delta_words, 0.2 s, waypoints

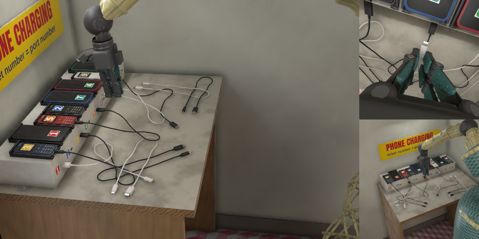R -237 679 1298, 9 100 -3, 19 1 98, 11. Base. Camera 802, -2 52 85, 100 4 0

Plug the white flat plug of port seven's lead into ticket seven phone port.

R left 11 down 7 near 8 ccw 1 close 11 B500500500
